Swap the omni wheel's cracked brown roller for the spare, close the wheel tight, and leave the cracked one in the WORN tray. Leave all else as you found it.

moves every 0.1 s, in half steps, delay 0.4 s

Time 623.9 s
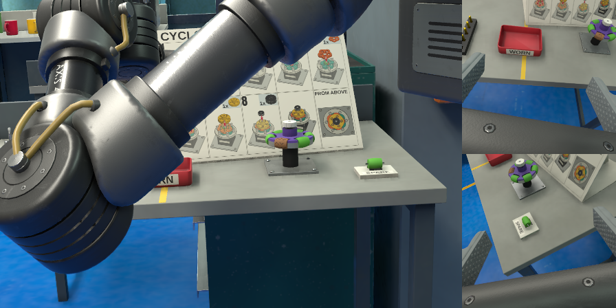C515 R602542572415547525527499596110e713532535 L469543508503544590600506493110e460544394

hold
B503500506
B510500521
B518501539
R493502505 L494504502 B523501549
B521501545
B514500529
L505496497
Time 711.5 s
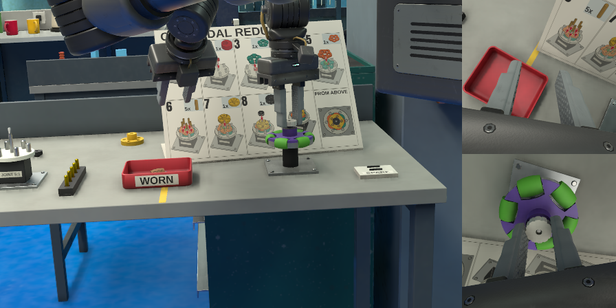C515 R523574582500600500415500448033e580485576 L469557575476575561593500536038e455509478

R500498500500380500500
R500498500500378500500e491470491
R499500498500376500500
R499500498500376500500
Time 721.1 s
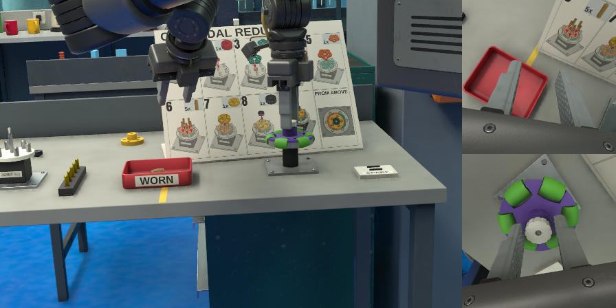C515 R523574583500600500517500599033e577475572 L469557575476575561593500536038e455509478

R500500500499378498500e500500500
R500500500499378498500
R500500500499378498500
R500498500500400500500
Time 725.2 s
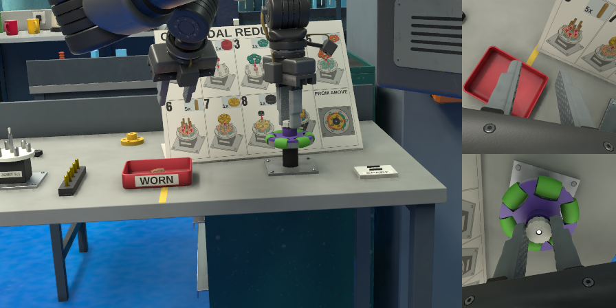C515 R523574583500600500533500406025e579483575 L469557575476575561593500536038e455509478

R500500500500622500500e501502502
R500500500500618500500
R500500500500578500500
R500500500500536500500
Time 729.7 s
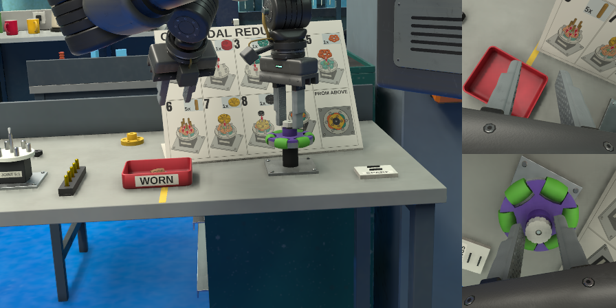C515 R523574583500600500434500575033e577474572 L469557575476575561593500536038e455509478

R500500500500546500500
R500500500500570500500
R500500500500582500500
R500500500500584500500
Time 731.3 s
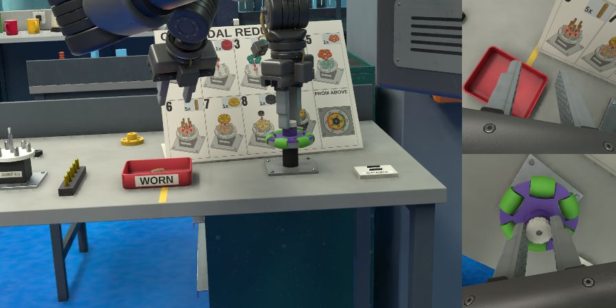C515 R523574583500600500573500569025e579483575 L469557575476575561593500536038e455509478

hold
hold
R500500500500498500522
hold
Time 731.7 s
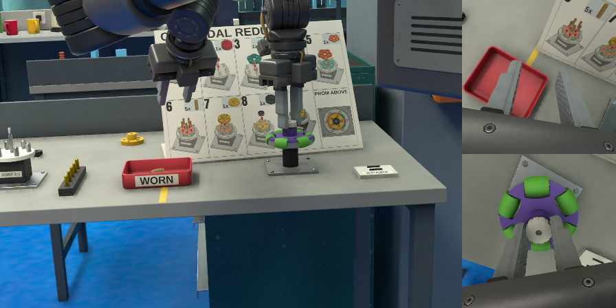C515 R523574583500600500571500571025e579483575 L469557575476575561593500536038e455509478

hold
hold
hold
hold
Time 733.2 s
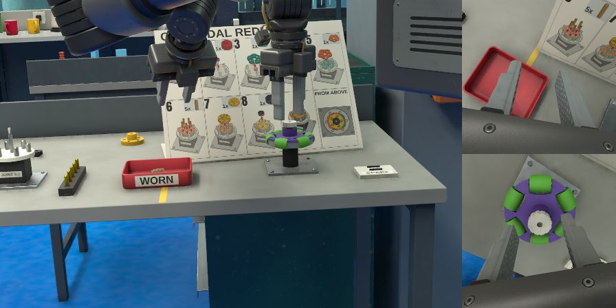C515 R522566582494600504567501574047e587476579 L469558575476575561593500536038e455509478

R528490446506492515500
R521498463
R511502480
hold
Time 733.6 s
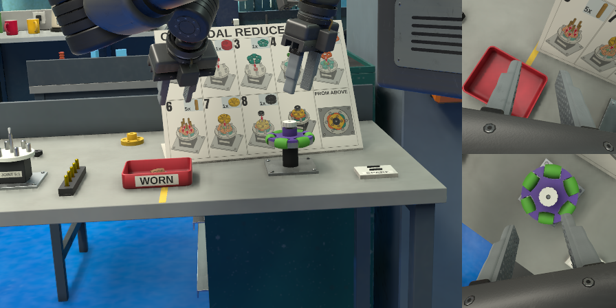C515 R527554573470594515559506580047e602471586 L469557575476575561593500536038e455509478

R500500497500500500500
hold
hold
hold
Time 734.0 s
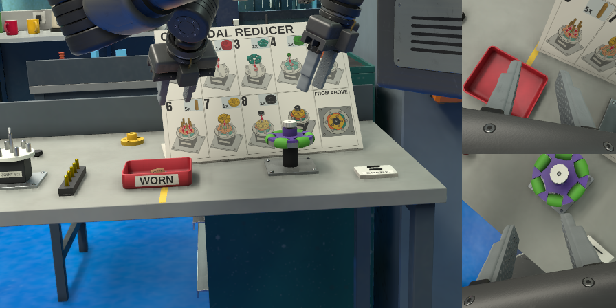C515 R531554567466593516557507582047e604471586 L469557575476575561593500536038e455509478

hold
hold
hold
hold
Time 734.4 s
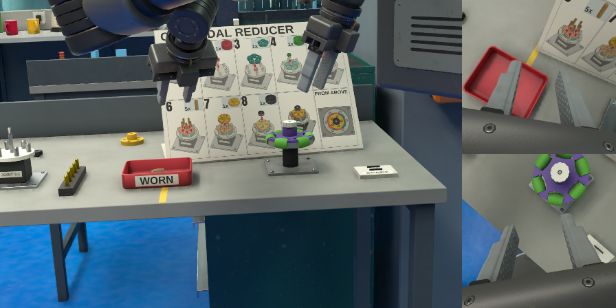C515 R531554567466593516557507582047e604471586 L469557575476575561593500536038e455509478

hold
hold
R500500500
hold
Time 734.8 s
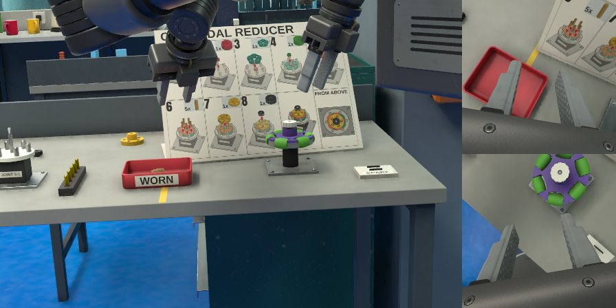C515 R531554567466593516557507582047e604471586 L469557575476575561593500536038e455509478

done
